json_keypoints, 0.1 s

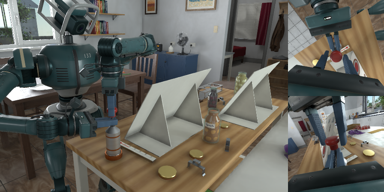R 525 26 139, 6 99 -9, 100 -6 0, 7. L 525 24 182, 0 0 -100, -88 47 0, 46. Base. Camera 1181 -225 457, -83 47 -31, 49 87 1
{"right": {"points": [517.9, -93.6, 150.0, 511.2, 26.4, 138.6, 537.9, 24.9, 138.6]}, "left": {"points": [525.0, 24.3, 302.0, 495.9, 39.2, 181.9, 554.2, 8.4, 182.1]}, "base": [0.0, 0.0, 0.000]}

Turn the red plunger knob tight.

{"right": {"points": [517.9, -93.6, 150.0, 514.3, 26.2, 138.5, 534.6, 25.1, 138.6]}, "left": {"points": [524.9, 24.5, 302.0, 513.5, 30.2, 182.0, 536.5, 18.0, 182.0]}, "base": [0.0, -0.2, 0.000]}
